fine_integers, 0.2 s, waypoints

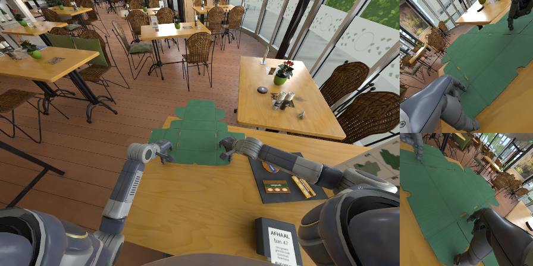R 470 -159 16, 1 0 -100, 94 35 1, 56, tips 13 -2 124, 15 94 125, 6 43 74, -10 40 66, -21 39 60. L 467 149 22, 1 0 -100, -94 34 -1, 50, tips 14 -1 125, 16 -87 127, 6 -44 74, -10 -40 66, -21 -39 60. Base. Head -3 52. Camera 107 -4 656, 62 -3 -78, -5 -100 0
46953,-15926,1595,17894,25783,84,5567,1272,-189,12381,1467,9428,12534,641,4329,7437,-982,4036,6615,-2135,3890,5951,46690,14894,2181,-18025,25693,-121,4953,1427,-71,12482,1566,-8689,12671,603,-4361,7415,-953,-4013,6636,-2113,-3883,5961,0,0,0,-508,8998

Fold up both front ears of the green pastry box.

46723,-16092,956,17918,25855,-147,5236,1221,-136,12382,1567,8780,12533,642,4330,7447,-990,4054,6610,-2129,3895,6004,48480,15779,3699,-18399,25624,265,5063,1438,-54,12441,1567,-8943,12616,605,-4362,7425,-958,-4012,6640,-2091,-3886,5972,-3,-10,4,-495,8994
